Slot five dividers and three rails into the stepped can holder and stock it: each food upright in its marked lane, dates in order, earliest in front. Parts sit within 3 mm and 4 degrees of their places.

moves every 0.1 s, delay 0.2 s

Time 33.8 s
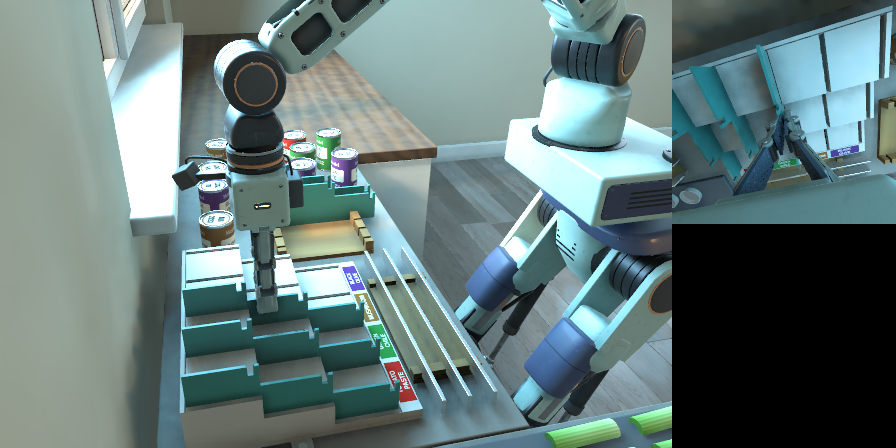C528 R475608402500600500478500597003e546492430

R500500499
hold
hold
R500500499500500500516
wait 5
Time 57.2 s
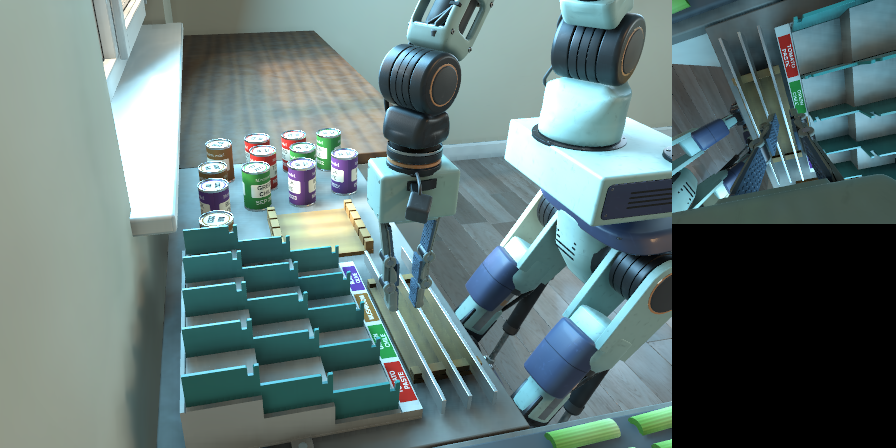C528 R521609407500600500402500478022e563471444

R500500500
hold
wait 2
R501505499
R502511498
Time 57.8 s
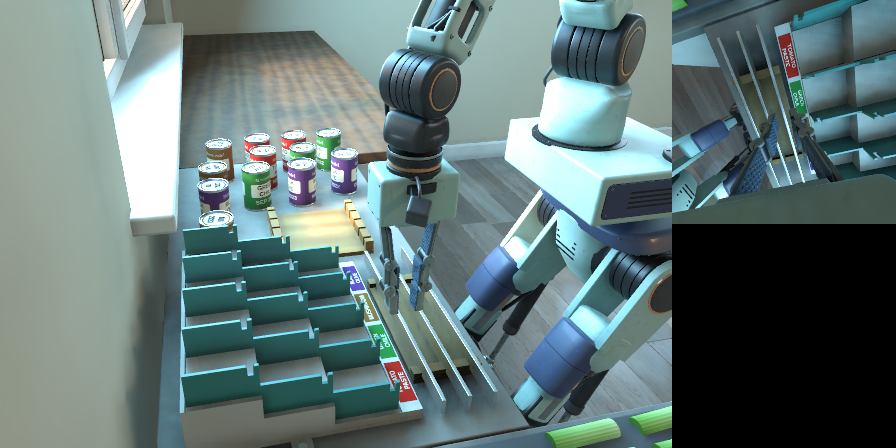C528 R521610407500600500402500478022e562471443

R502513499
R501511500
R500511500
R500513499
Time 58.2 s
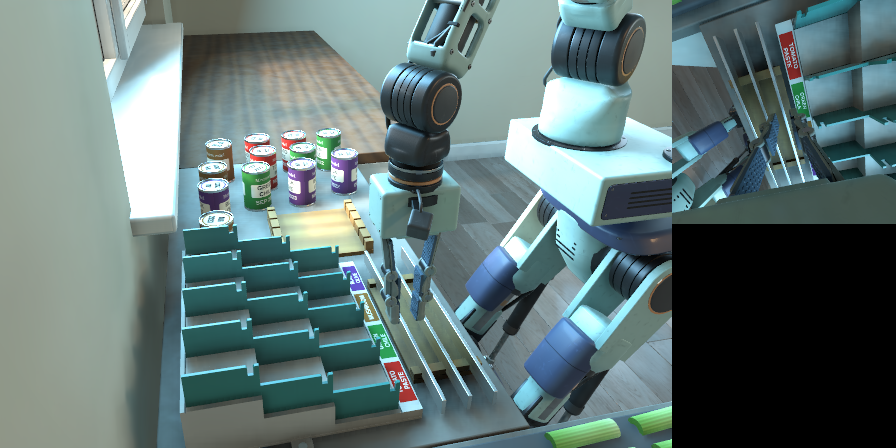C528 R521615407500600500402500478022e560473441

R500511499
R500507500
hold
hold
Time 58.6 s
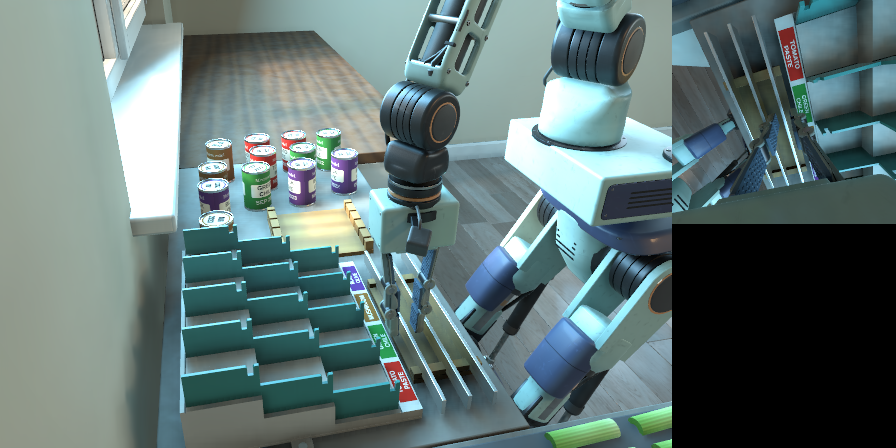C528 R521619406500600500402500478022e558476439

R500500500
hold
R500500500500500500478
hold
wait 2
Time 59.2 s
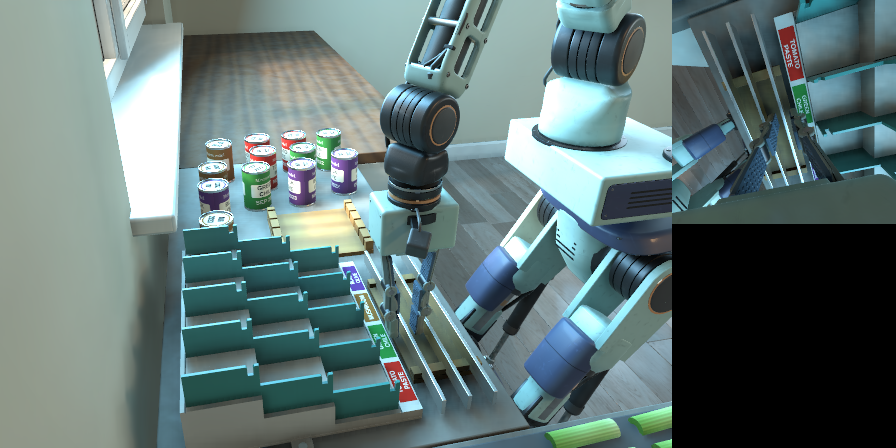C528 R521620406500600500402500478015e558476439

hold
hold
hold
hold
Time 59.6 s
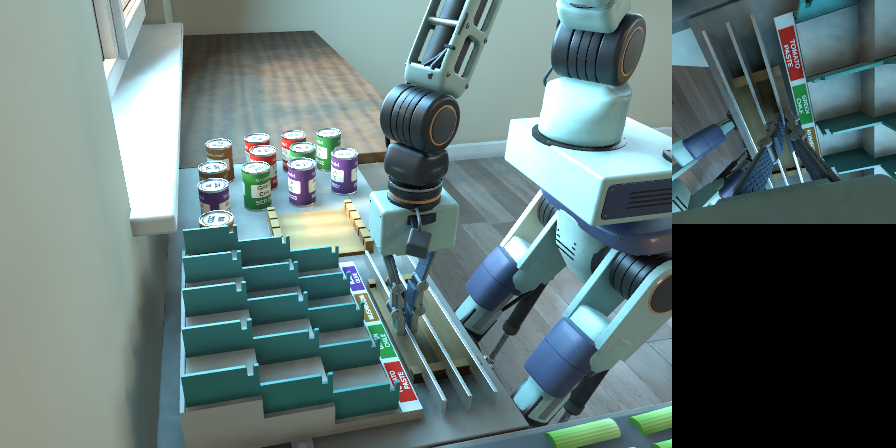C528 R521620406500600500402500478004e558476439

R500494500
R499486500
R495473499
R488463498
R478459496
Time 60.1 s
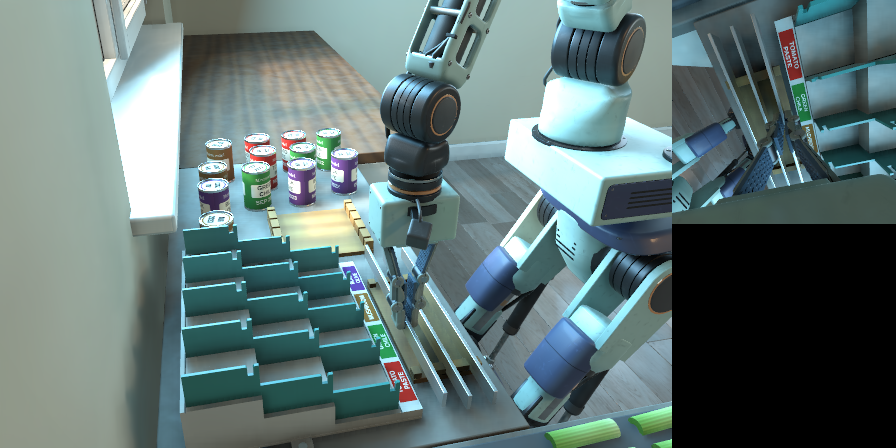C528 R521614406500600500402500478004e560473442

R468463494
R457468491
R449474489
R445478488e479517491
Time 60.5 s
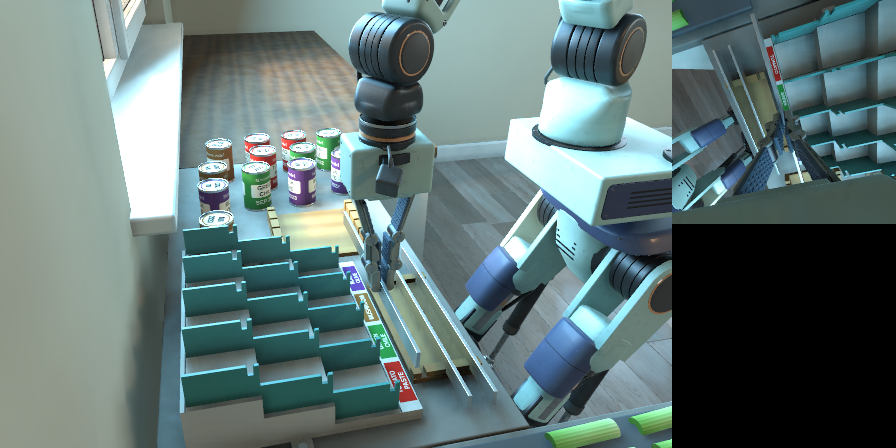C528 R507597403500600500402500478004e560471446

R446480489500500501500
R450481489
R455483491
R463488492
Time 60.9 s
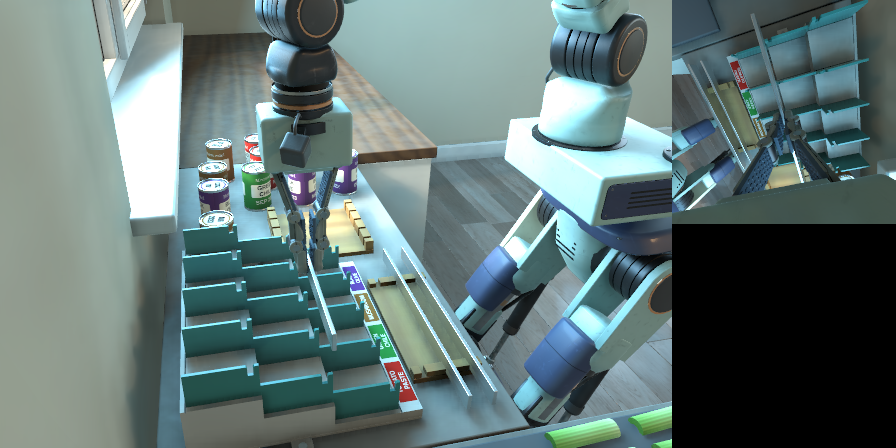C528 R484588398501600501402501478004e550480442

R470494494
R480504495
R487511497
R493512498
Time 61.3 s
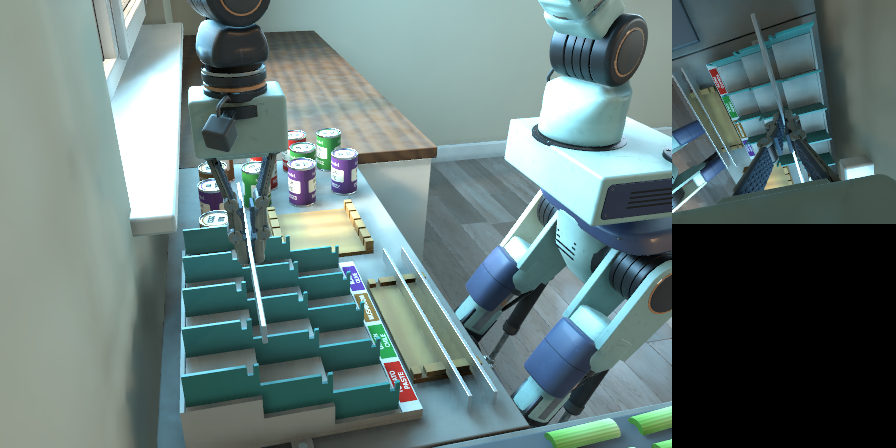C528 R472585395500600500403501478004e543487441

R497509499
R500505500
hold
R500499500
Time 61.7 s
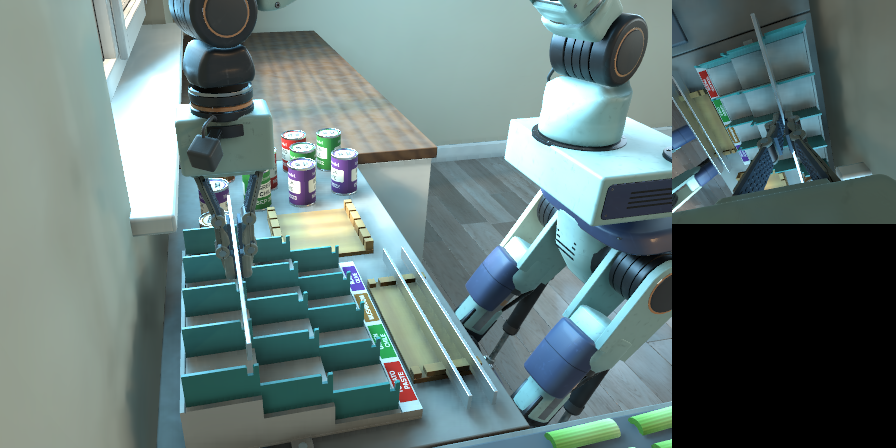C528 R469590395500600500403500478004e540491439

hold
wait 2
R500503498
R500506497
R500506498
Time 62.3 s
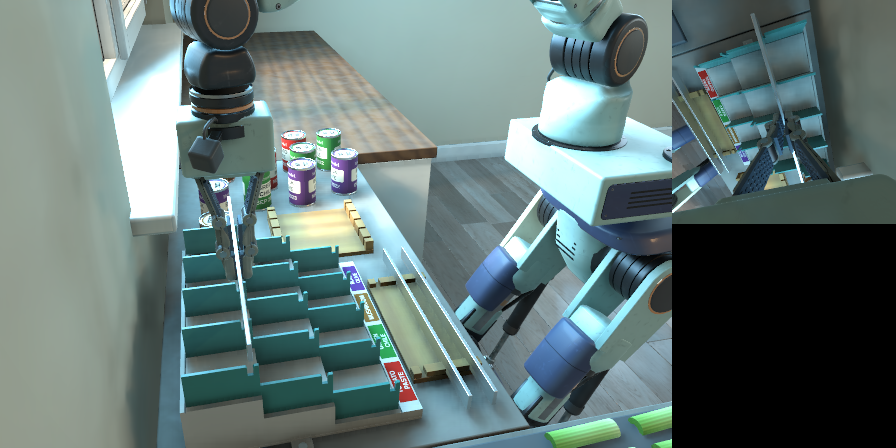C528 R469590395500600500402500478004e540491439

R500505499
R500504500
R500504500
hold
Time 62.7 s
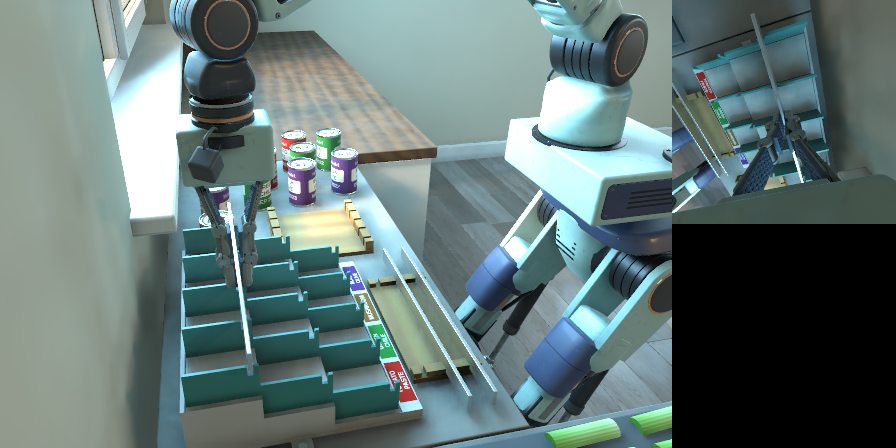C528 R469592394500600500403500478004e539492439

hold
hold
R500500500
R500502500
R500504500
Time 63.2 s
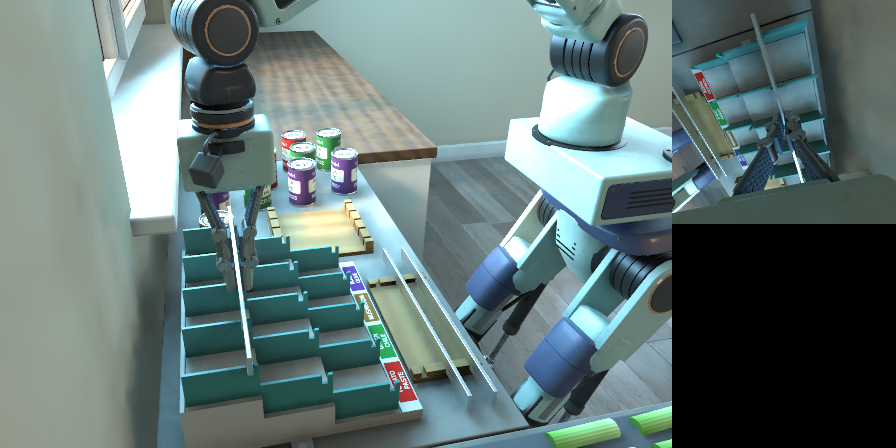C528 R469594394500600500402500478004e539493438

R500505500
R500504500
R500504500
R500504500
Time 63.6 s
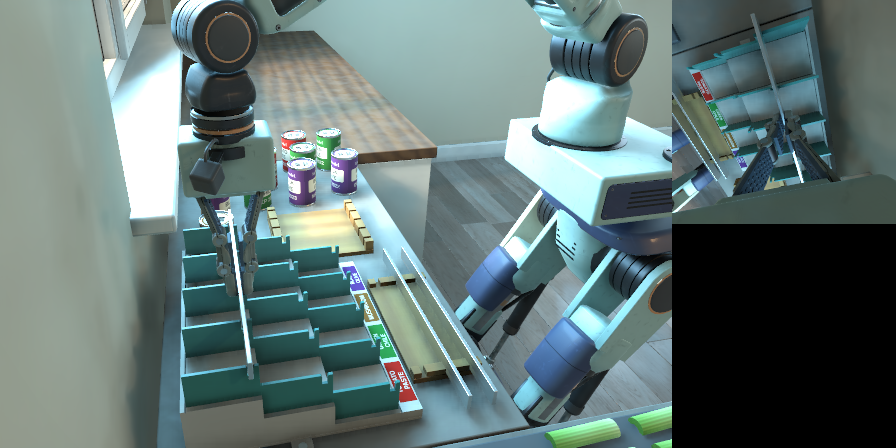C528 R469596394500600500402500478004e538493438

R500505500
R500505500
R500505500
R500500500
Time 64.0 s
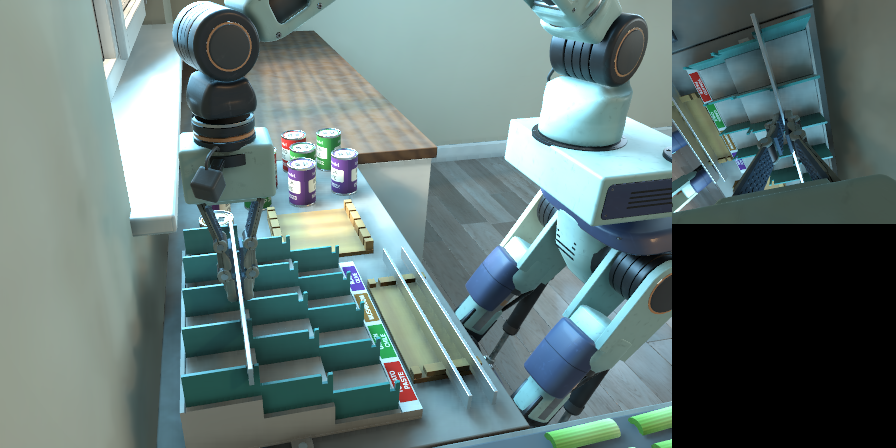C528 R469597394500600500403500478004e538494438

hold
hold
hold
hold
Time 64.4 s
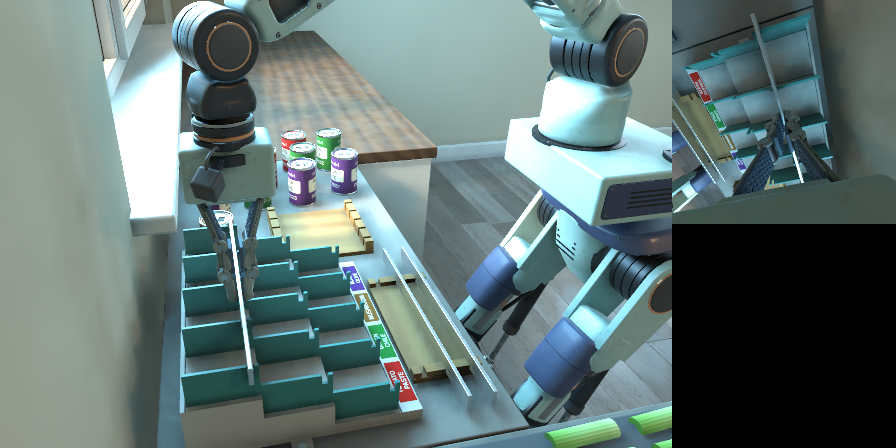C528 R469597394500600500402500478004e538494438

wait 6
R500500500500500500516
hold
hold
hold
hold
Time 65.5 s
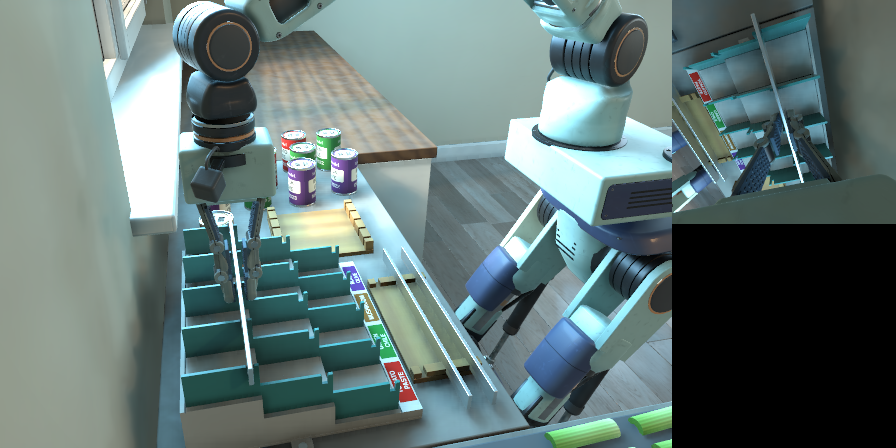C528 R469597394500600500403500478018e538494438

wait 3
R500494500
R500487501
R502478501
R506474502
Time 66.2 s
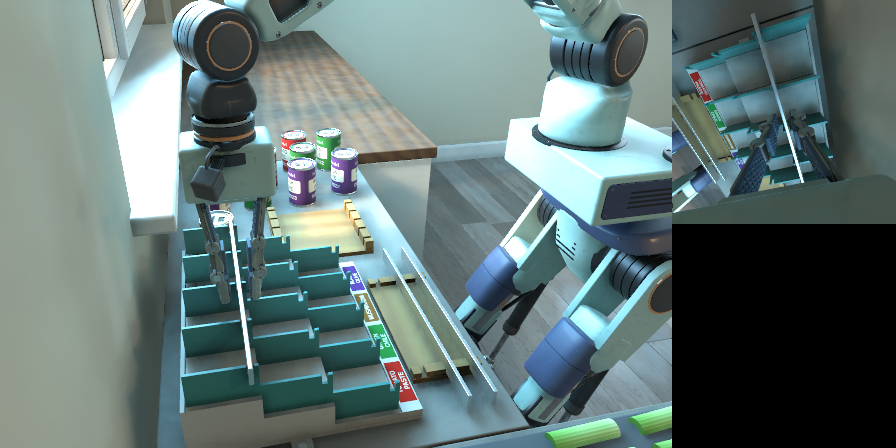C528 R469595394500600500403500478022e539493438

R515480503
R524490505
R536500508
R547505511
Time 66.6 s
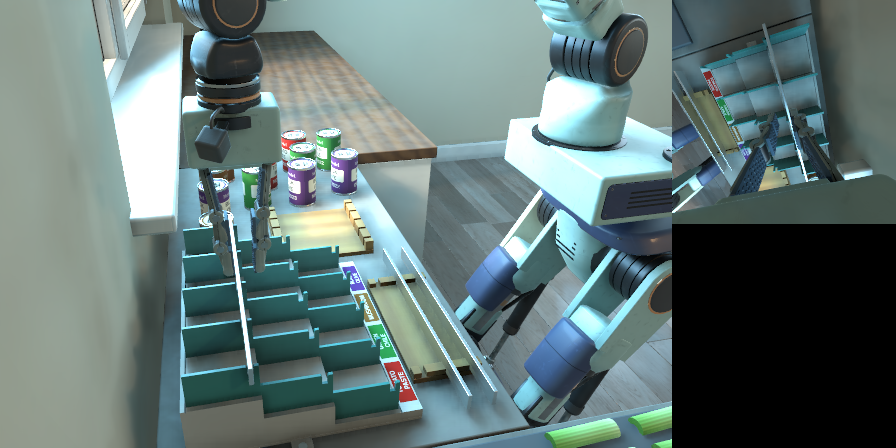C528 R474587395500600500402500478022e544485441

R554508512
R558510513
R558510513
R557510513
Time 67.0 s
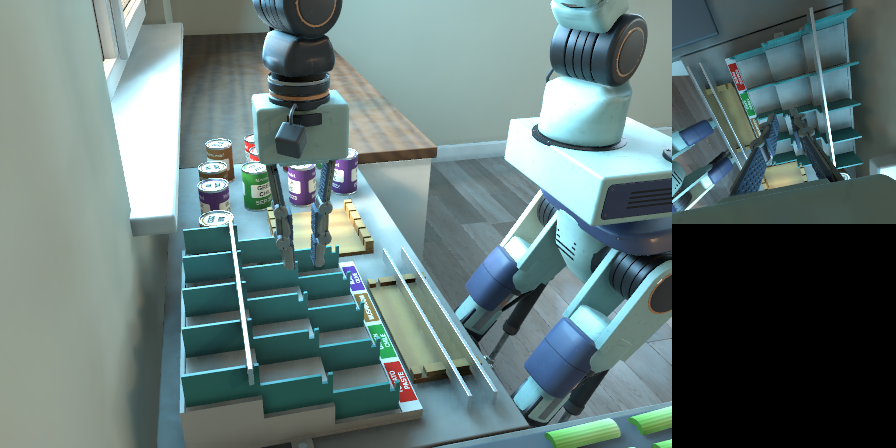C528 R495589400499600500402499478022e558472447

R554513512
R549517511
R537523508
R526528506e502503491
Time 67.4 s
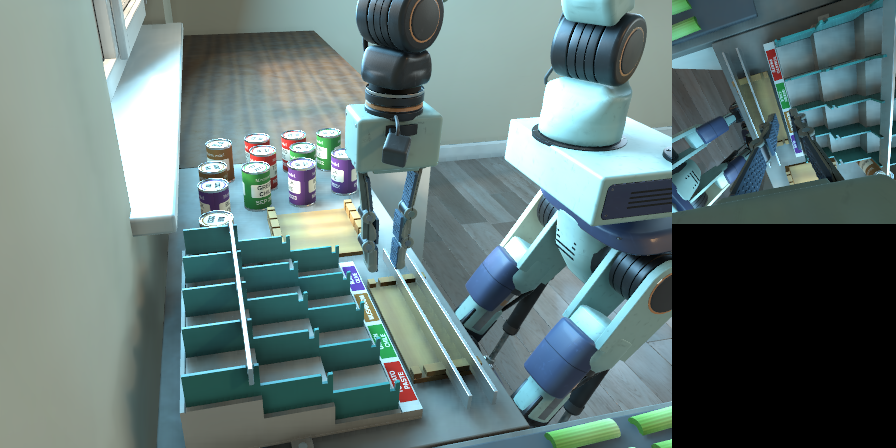C528 R519594406499600500402499478022e569465451

R516529504e496507487
R508525501
R503518501
R501511500
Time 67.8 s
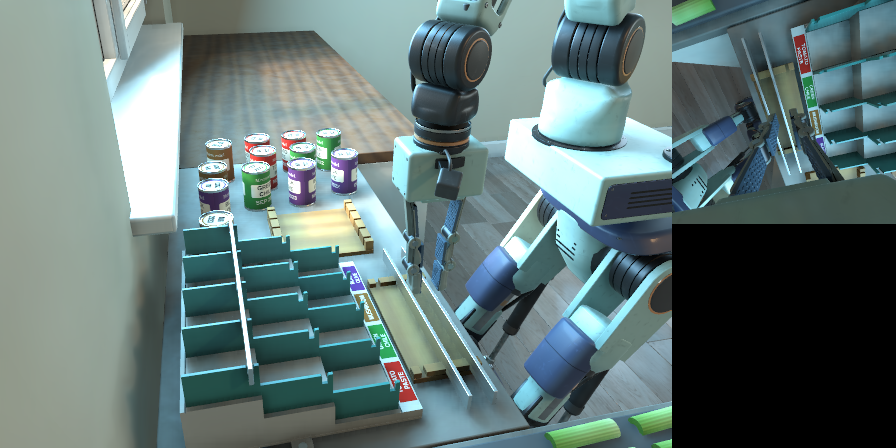C528 R529606408499600500402500478022e568467447

R500505500
hold
hold
hold
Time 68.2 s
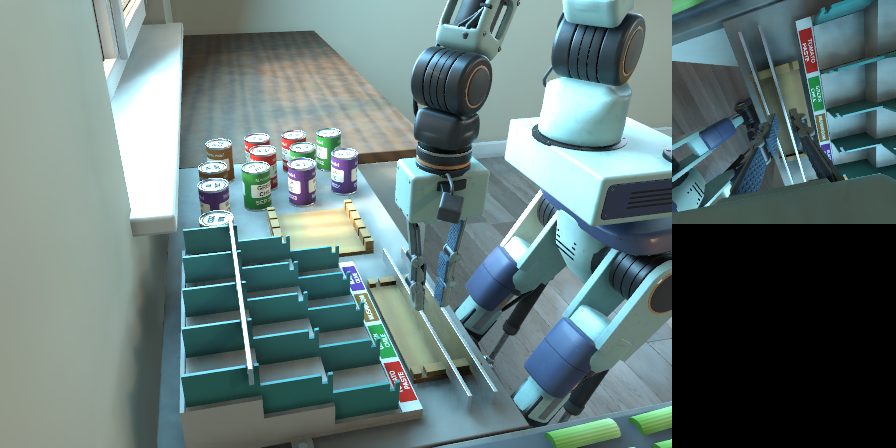C528 R529610408500600500402500478022e566468445

hold
R499506500
R499511500
R500512500
R500511500
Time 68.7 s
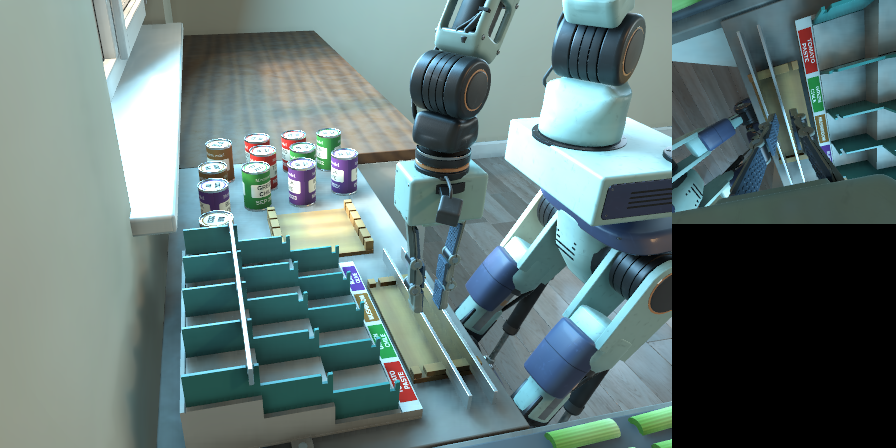C528 R529612408500600500402500478022e566469445

R500513500
R500515500
R500511500
R500507500
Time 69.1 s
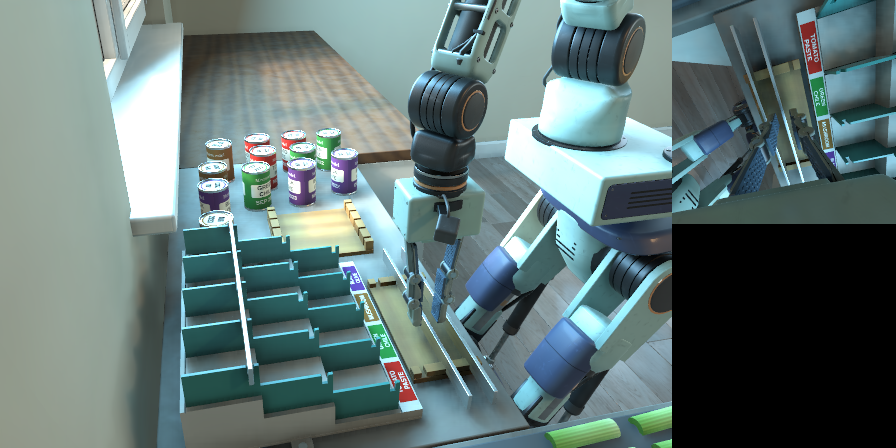C528 R529618408500600500402500478022e562473441

hold
hold
hold
R500500501500500500478
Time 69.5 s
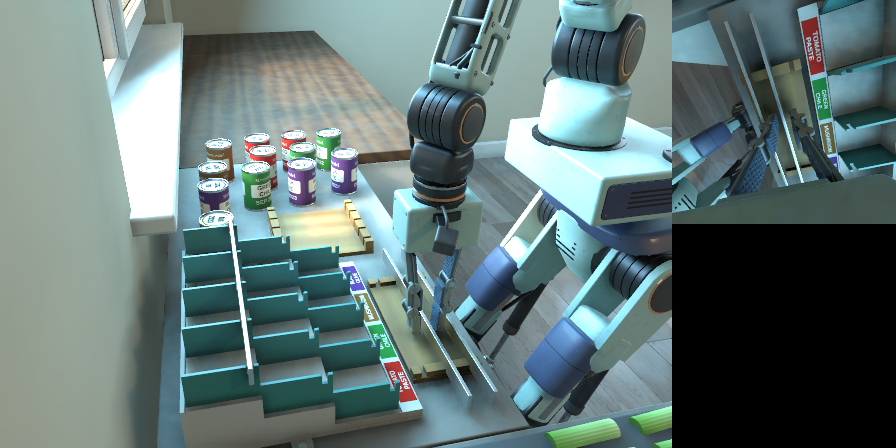C528 R529620408500600500402500478022e561474440

hold
hold
hold
hold
hold
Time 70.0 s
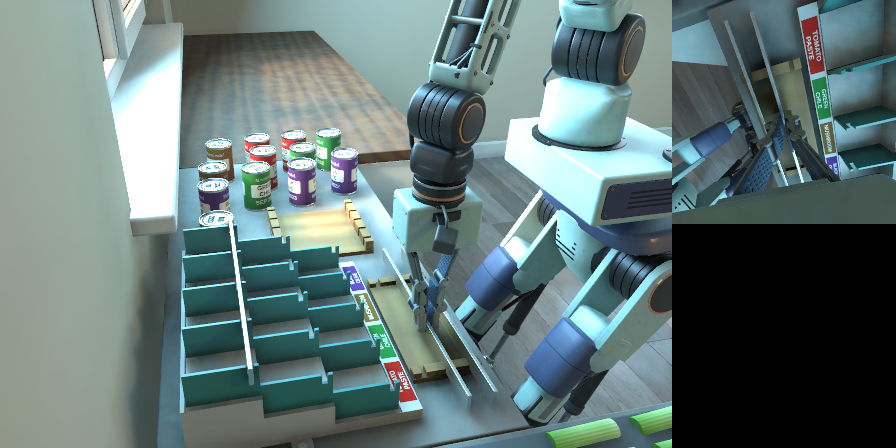C528 R529620409500600500402500478004e561474440

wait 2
R500494500
R499486500
R494473499
R489464498
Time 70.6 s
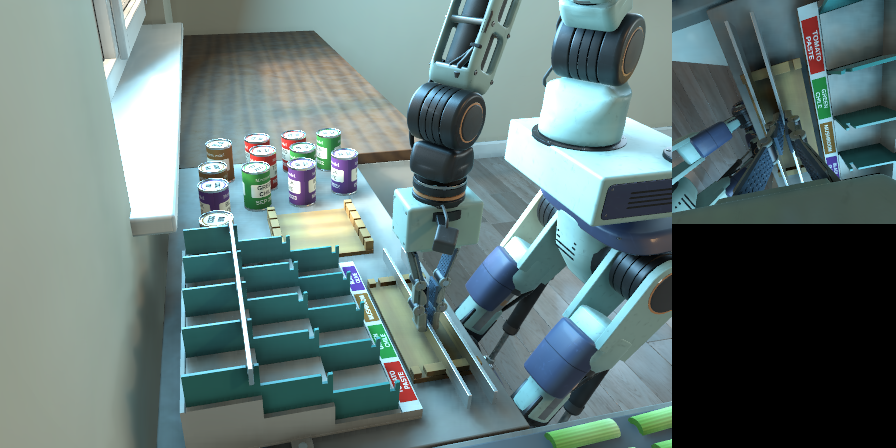C528 R529619408500600500402500478004e561473441

R479460496
R468464493
R457471491
R450478489
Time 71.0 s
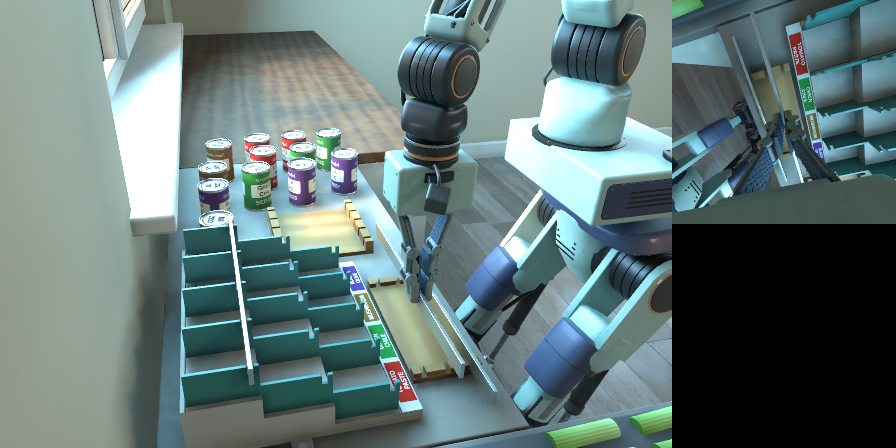C528 R522603407500600500402500478004e565468448

R450483489e481513492
R454486491
R463491492
R470496494
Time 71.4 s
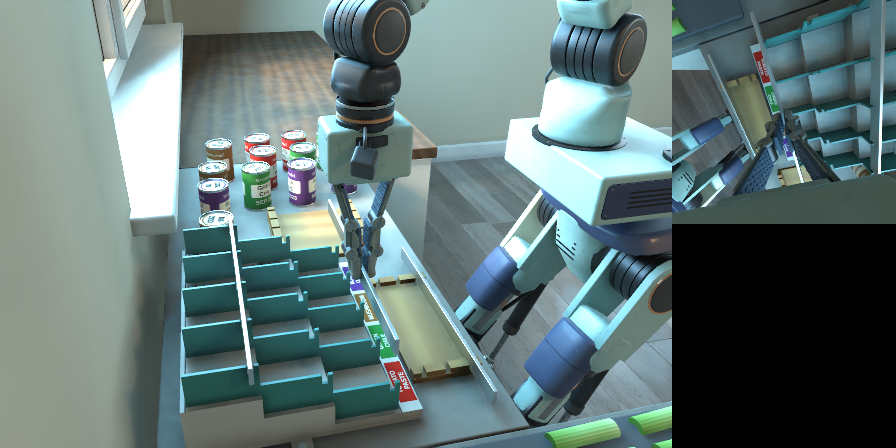C528 R501594402501600500402501478004e557473446

R478505495
R486512497
R493513498
R498509499
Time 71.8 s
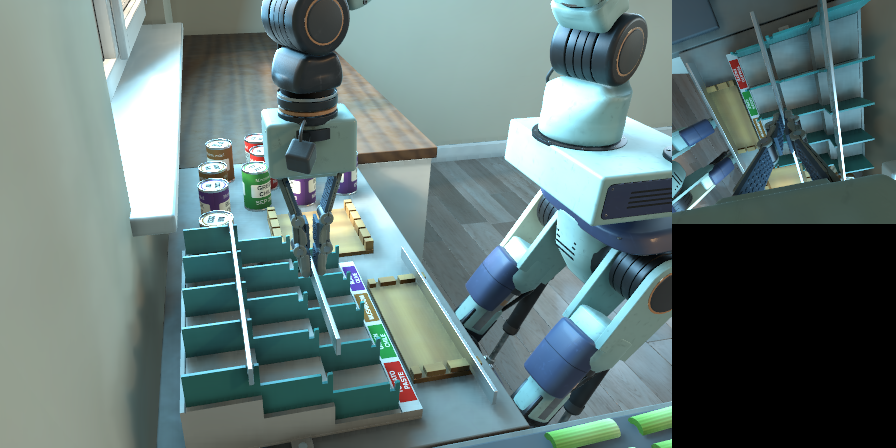C528 R489594399501600500402501478004e550479443

R500504500
hold
hold
hold
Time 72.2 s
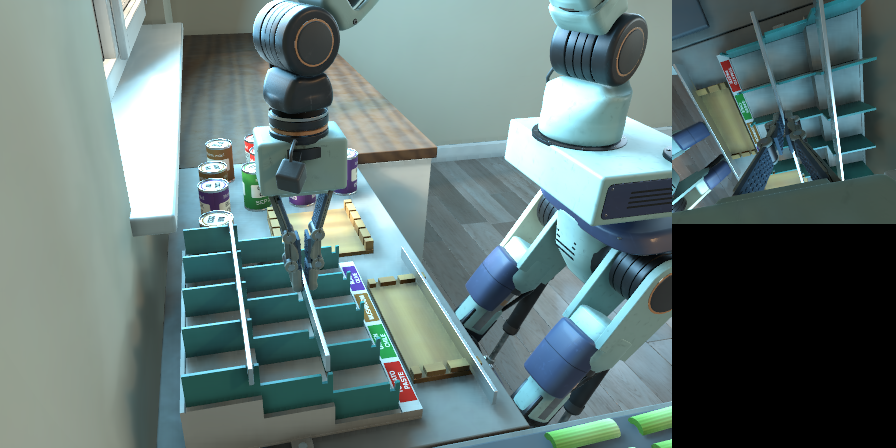C528 R488597399500600500402500478004e549480443

hold
R500503499
R500507498
R500509498
R500508499
R500509500
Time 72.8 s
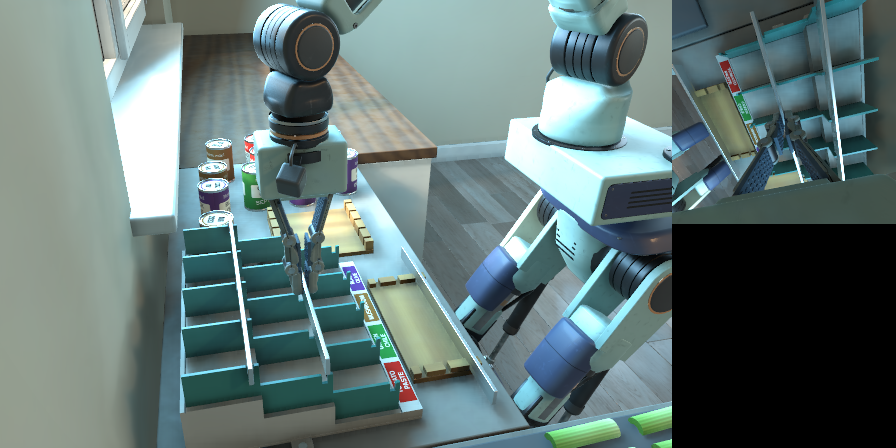C528 R488599399500600500402500478004e548481442

R500510500
R500509500
R500506500
hold
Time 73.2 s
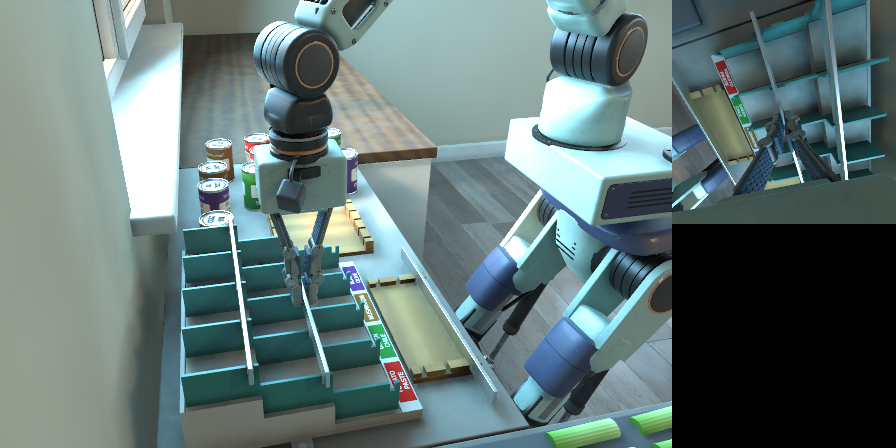C528 R488603399500600500402500478004e547483441

hold
hold
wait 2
R500501500500500500516
R500500500
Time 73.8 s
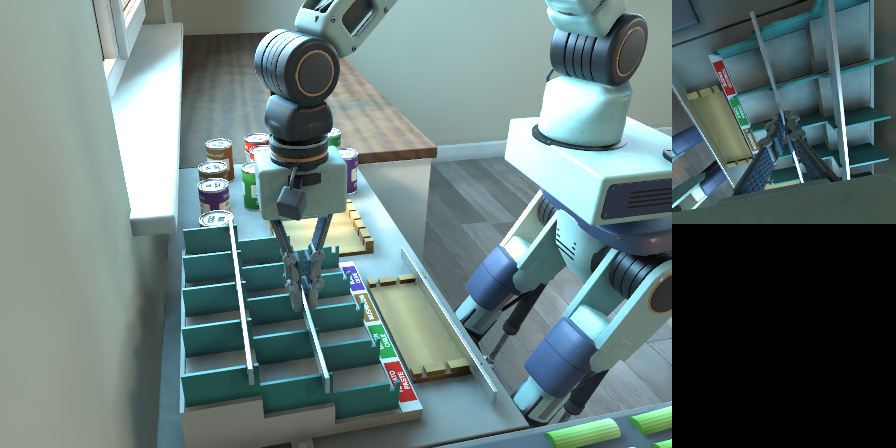C528 R488604399500600500402500478004e547483441

hold
hold
hold
hold
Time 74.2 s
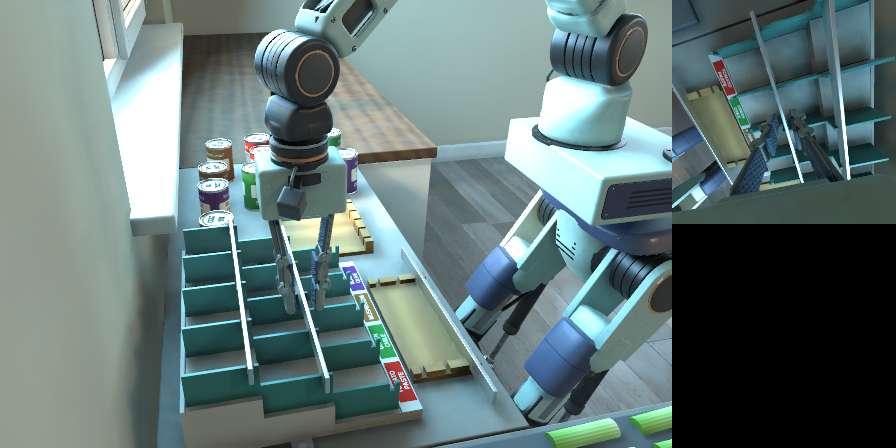C528 R488604399500600500402500478022e547483441

hold
R500494500
R501487500
R503478501
R506475502
R514480503
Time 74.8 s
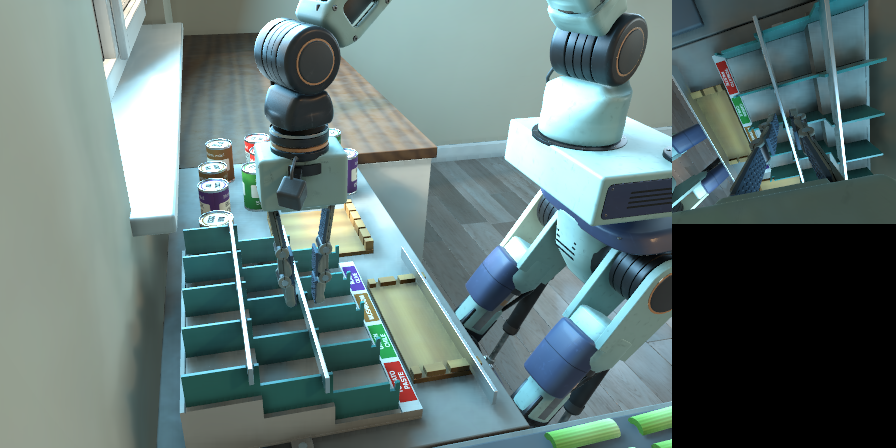C528 R488599399500600500402500478022e549480442

R523489505
R535498508
R546504510
R554507511
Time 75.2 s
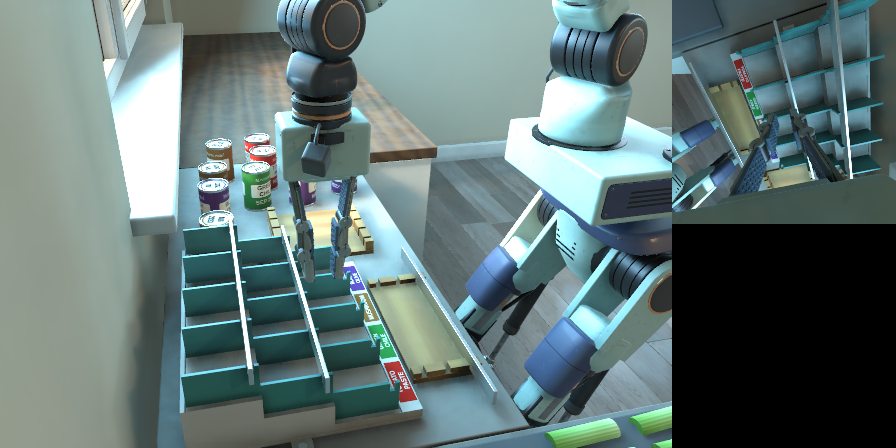C528 R498593401500600500402500478022e556473446

R556508513e530482508
R554509513
R550510511
R539514509
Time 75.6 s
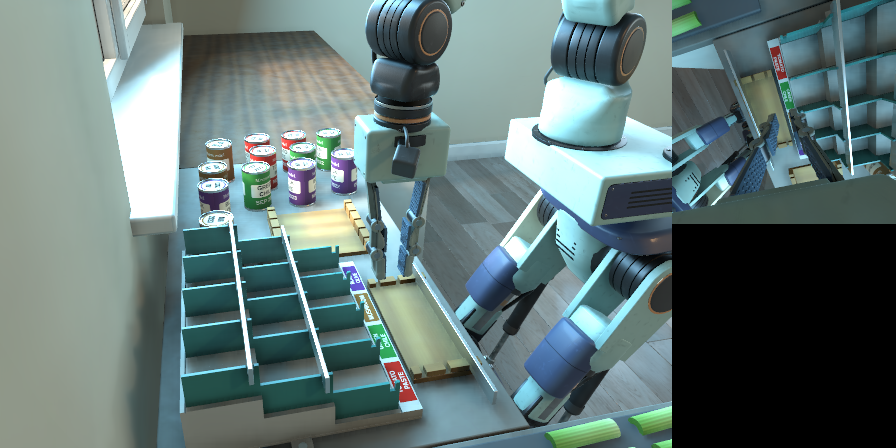C528 R522597407499600500402499478022e569465450

R531520507
R519524504
R510523502
R504517500
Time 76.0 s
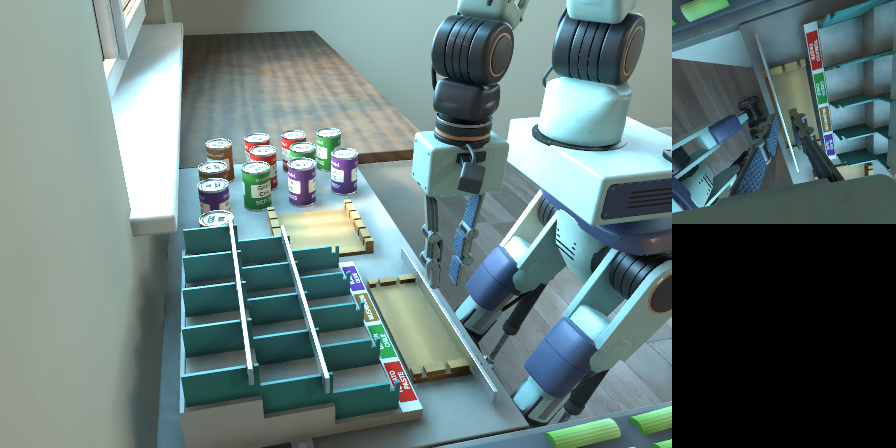C528 R536605410499600500402499478022e572464450

R502511500
hold
hold
hold
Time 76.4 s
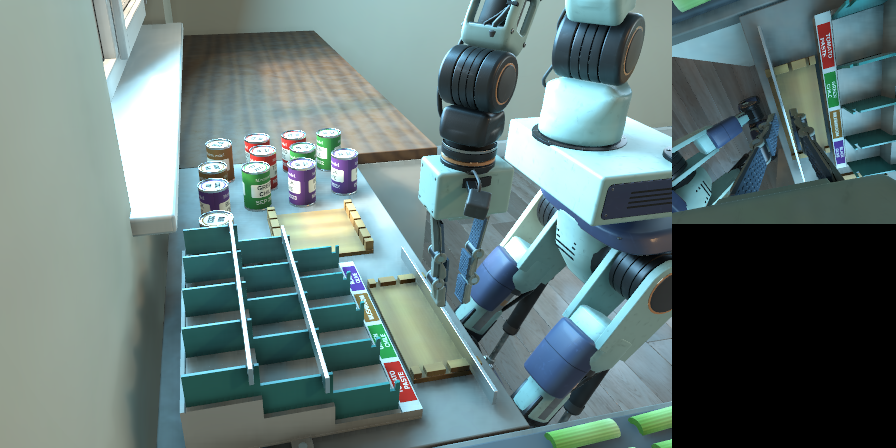C528 R537610410500600500402500478022e570466447

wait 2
R500504500
R500508500
R500513500
R500516500
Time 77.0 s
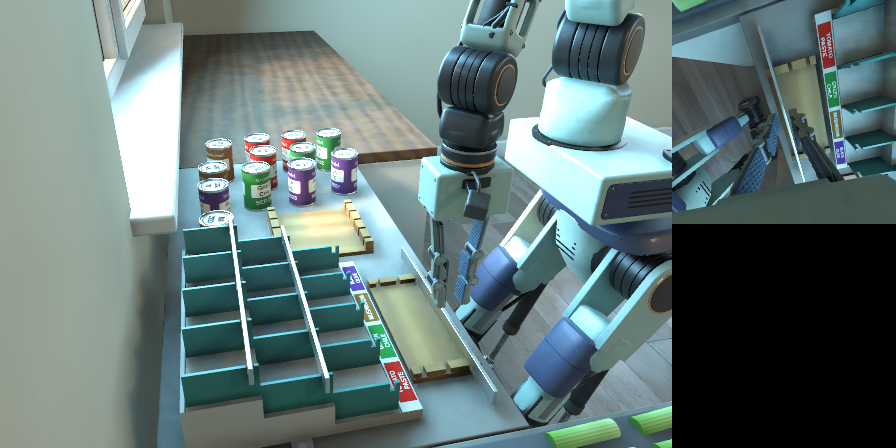C528 R537610410500600500402500478022e569466446

R500517500
R500514500
R500509500
R500506500
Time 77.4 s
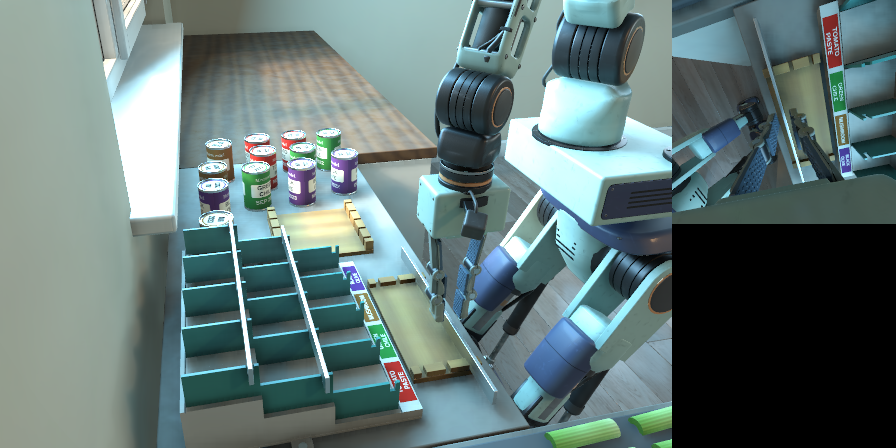C528 R537618410500600500402500478022e565470442

hold
hold
hold
R500500500500500500478
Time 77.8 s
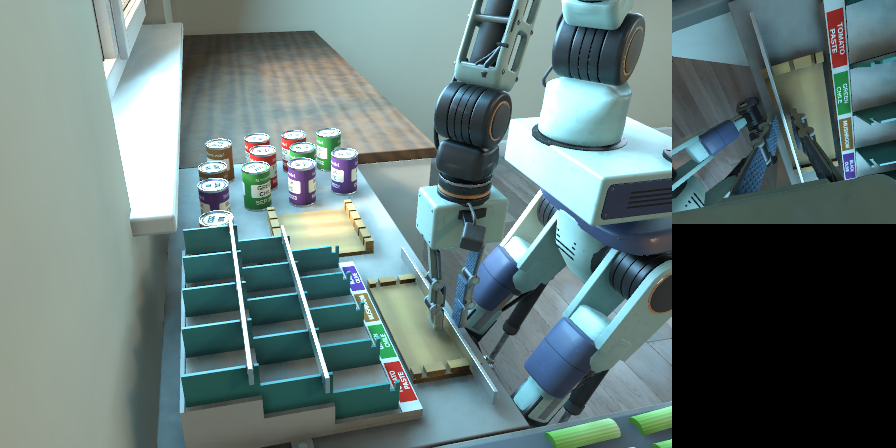C528 R537620410500600500402500478022e564471441

hold
hold
hold
hold
hold
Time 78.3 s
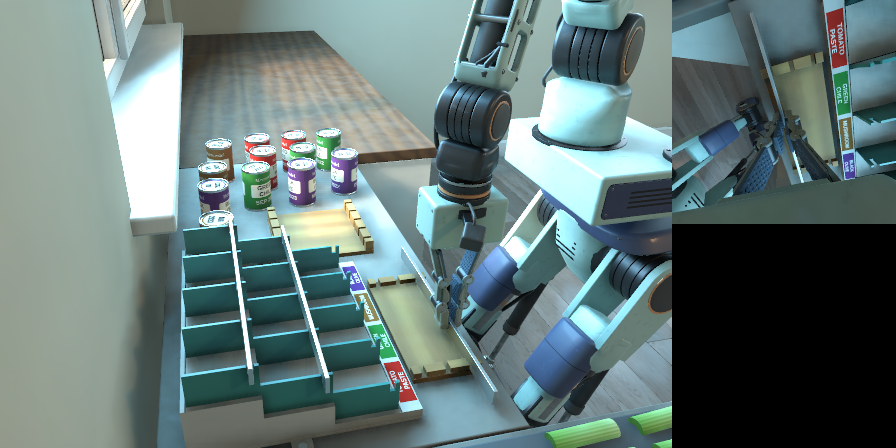C528 R537620410500600500402500478004e564471441

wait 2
R500494500
R499486500
R494475499
R487467498
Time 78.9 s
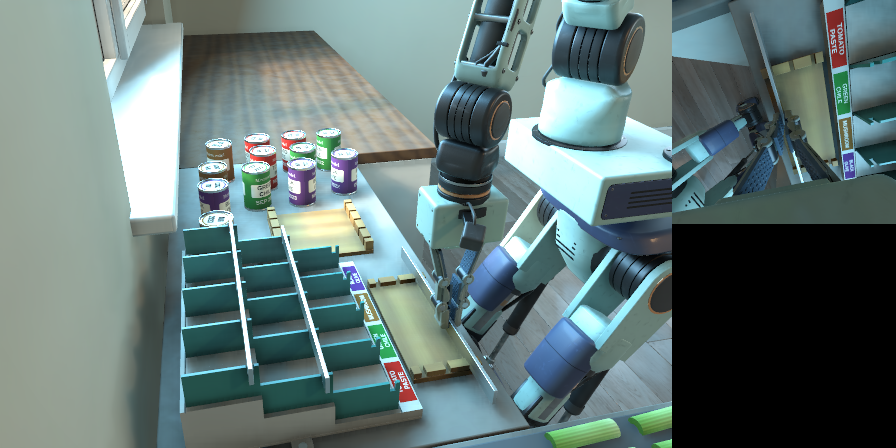C528 R537618410500600500402500478004e566470443

R476466495
R466471493
R460479491e491504499
R458485491
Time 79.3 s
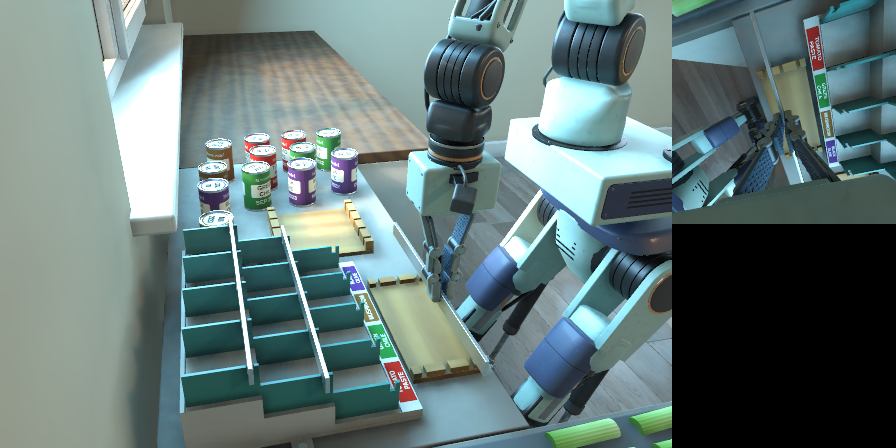C528 R529605409500600500402500478004e567466449

R463491492
R469496494
R478505495
R487512496
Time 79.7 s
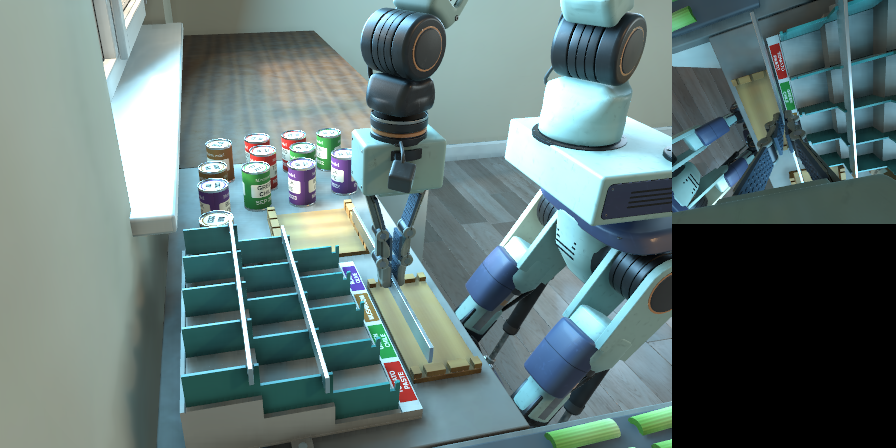C528 R512599405501600500402501478004e561470447

R493513498
R498509500
R500504500
hold
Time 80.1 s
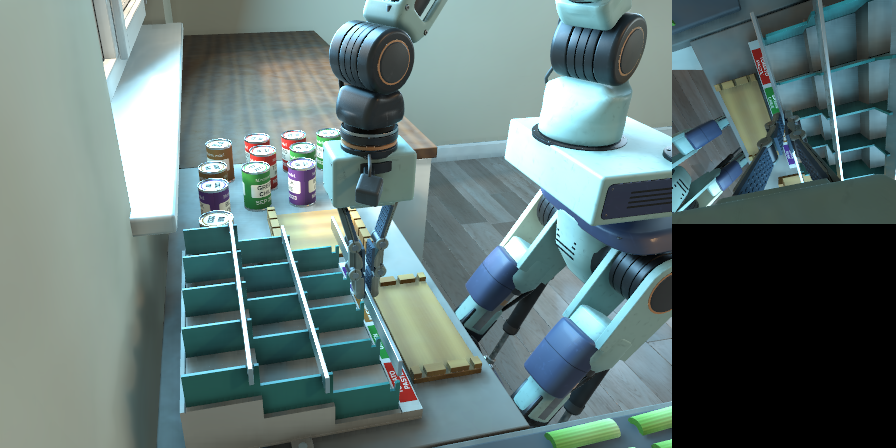C528 R507603403500600500402500478004e557473444

R500500500
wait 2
R500503499
R500506498
R500506498
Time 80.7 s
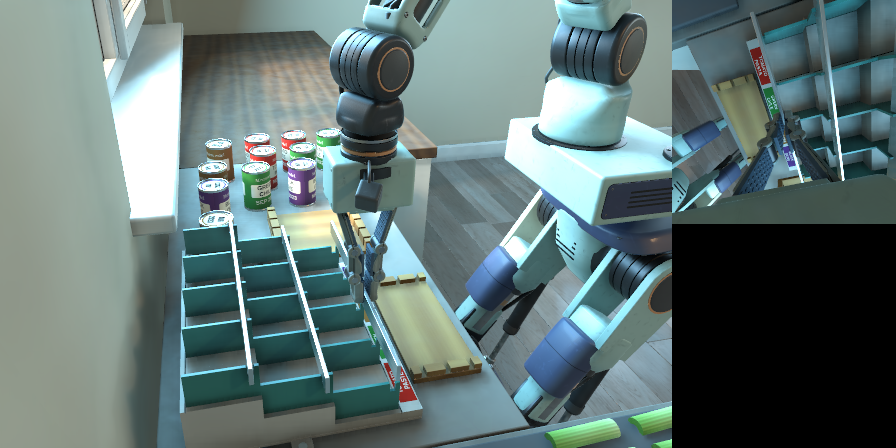C528 R507604404500600500402500478004e557473444

R500505500
R500504500
R500504500
hold
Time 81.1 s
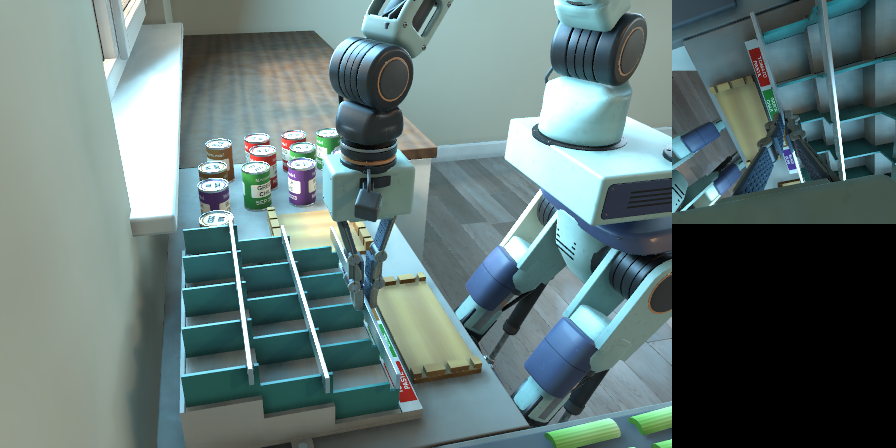C528 R507607403500600500402500478004e556475443

hold
hold
R500501500
R500502500
R500504500
